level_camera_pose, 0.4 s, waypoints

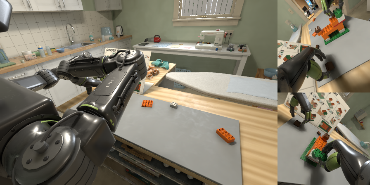R -240 375 606, 5 100 -1, 66 -3 75, 23, tips 14 28 124, 23 65 124, 5 67 124, -10 43 56, -22 42 51. L -294 431 850, 2 100 -2, -85 3 53, 46, tips 15 -16 124, 24 -77 125, 6 -77 125, -10 -40 66, -22 -39 59. Base. Camera 490, -3 51 86, 100 6 0
R440594402505600499566497575023t500500500i500500500m500500500r500500500l500500500 L426608462502600498415503553046t500500500i500500500m500500500r500500500l500500500 B500500500

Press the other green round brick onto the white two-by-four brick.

R440595402505600498566498575024t500498500i500502500m500502500 L427608463502600498415503553046
